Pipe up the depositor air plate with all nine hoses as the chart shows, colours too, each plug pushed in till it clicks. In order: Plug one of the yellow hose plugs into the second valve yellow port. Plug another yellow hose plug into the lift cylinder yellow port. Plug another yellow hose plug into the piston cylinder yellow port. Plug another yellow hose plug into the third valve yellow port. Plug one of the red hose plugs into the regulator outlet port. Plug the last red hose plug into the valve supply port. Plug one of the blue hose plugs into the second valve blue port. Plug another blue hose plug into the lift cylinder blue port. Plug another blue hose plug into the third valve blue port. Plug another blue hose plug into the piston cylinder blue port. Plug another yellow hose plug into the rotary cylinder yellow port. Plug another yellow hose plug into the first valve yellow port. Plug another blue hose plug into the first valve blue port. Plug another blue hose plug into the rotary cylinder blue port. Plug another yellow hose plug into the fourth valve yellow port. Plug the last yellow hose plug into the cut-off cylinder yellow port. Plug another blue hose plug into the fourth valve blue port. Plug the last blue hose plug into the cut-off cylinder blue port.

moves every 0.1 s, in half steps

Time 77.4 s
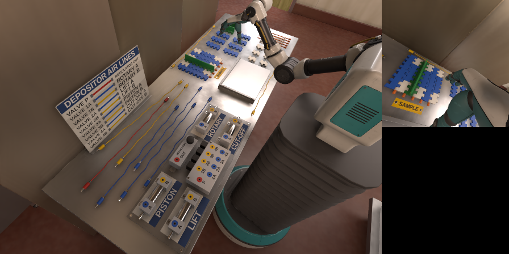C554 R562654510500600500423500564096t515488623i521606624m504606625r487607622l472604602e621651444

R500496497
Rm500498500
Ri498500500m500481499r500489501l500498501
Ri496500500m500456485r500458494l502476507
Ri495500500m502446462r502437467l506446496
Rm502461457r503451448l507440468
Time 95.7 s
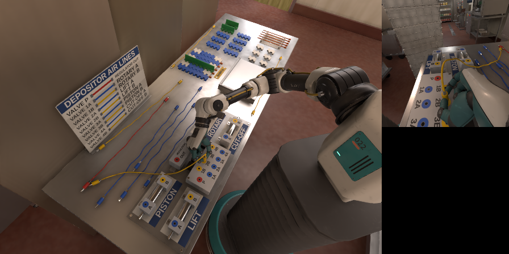C554 R527696350540575446424495436003t518534606i518558607m507545563r490543556l478542551e599647421

R499506498t500509495i502490495m500500499
R499500498t500511494i502489494
R499498498t500512494i502488493
Rt500513493i503487493
hold
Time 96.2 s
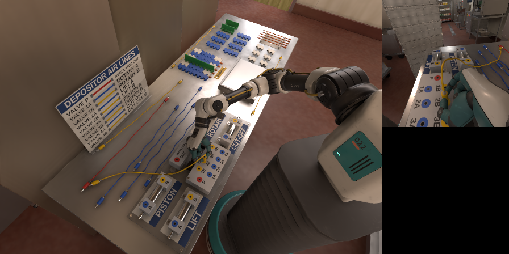C554 R527696350540575447424495436003t518534606i518558608m507545562r490543556l478542551e599648421

hold
Rt500507497i501493497
R499498498t500500499i500499500
Rt500498500i500502500
Rt500495500i499505500
hold
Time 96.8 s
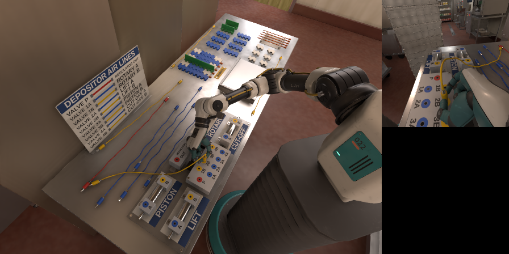C554 R527696350540575447424495436006t518531606i518560608m507545562r490543556l478542551e599648421

Rt500499500
Ri500501500m500500501r500500501
Ri500501500m500499505r500498503l500500503
R501488496503500497500t499500500m500498507r500498506l500499504
R499472496508502491500m500499507r500499504l501498506
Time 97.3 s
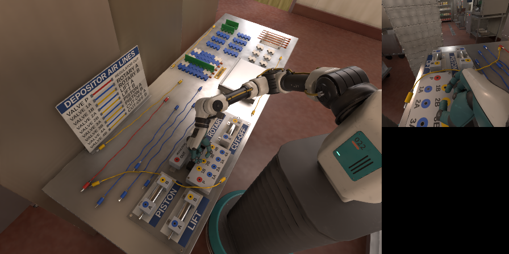C554 R527696350540575447424495436009t518530606i518564608m507543567r490541559l478542554e599648421

R497466497509502489500m500500506r500500502l500498503
R497476497m500501504r500500502
R499490496503500497500m500501503l500500502
R501496498r500500502
Rr500500502
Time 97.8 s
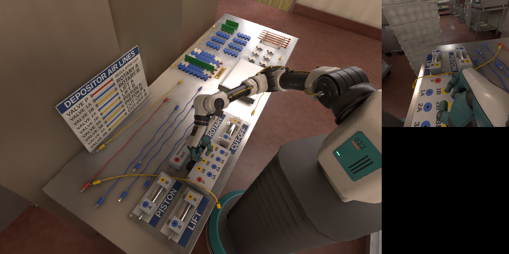C554 R527691350544575450423502436009t518530606i518564608m507544574r490541563l478540558e597646422

Rr500500502l501500501
Rr500500502
Rl500499501
Rr500499501l500499501
hold
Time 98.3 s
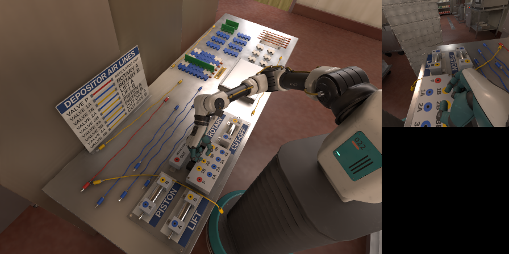C554 R527691350544575450423502436009t518530606i518564608m507544574r490541566l478539560e597646422

hold
hold
hold
R499474498t500498500i500502500
R498446494502498506500
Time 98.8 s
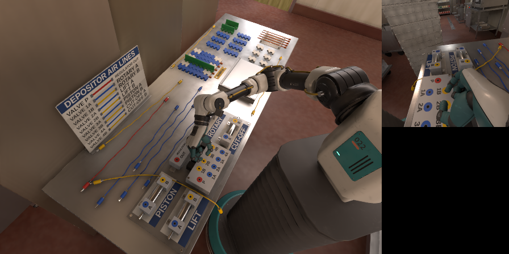C554 R527690350544575450423502436010t518529606i518565608m507544574r490540566l479539560e597645423

R487416485506492521500i500501500
R477408472514486538500
R457424457518482551500
R446452446519482555500
R435478438517484555500
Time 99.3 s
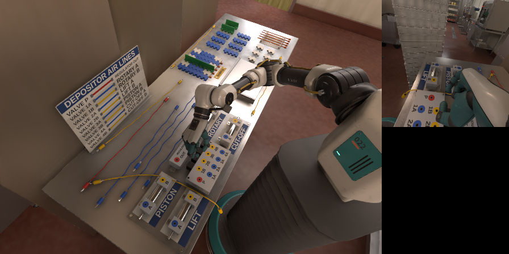C554 R519674344523590462432487428012t518528606i518566608m507544574r490540566l479539560e591644422

R433490437519484555500
R431496438518484551500
R431498440516486545500
R445498452512490532500
R471498473
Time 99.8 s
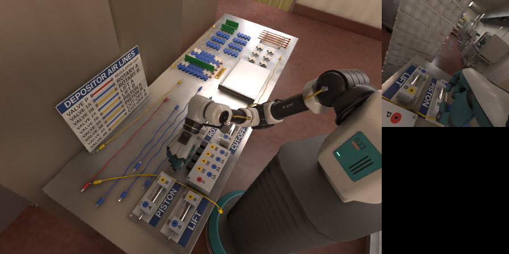C554 R502673331491596475449474418012t518528606i518566608m507544574r490540566l479539560e584669385

R491498492504498505500
R500498500501500502500
hold
hold
hold
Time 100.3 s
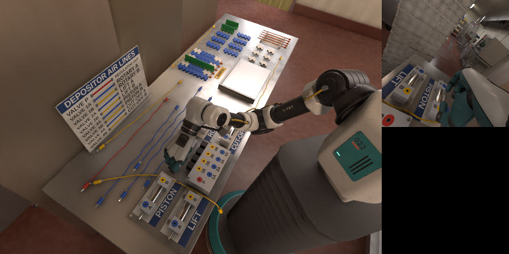C554 R501674330489596476450474418012t518528606i518566608m507544574r490540566l479539560e584670383

hold
R503498497
hold
hold
hold
B498502500
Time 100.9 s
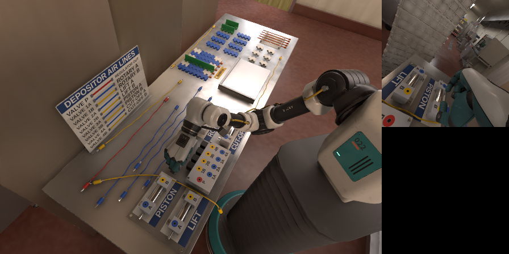C554 R501674330489596476450474418012t518528606i518566608m507544574r490540566l479539560e584670382

B491507500
B481514501
B472522501
B464528501
B458533500
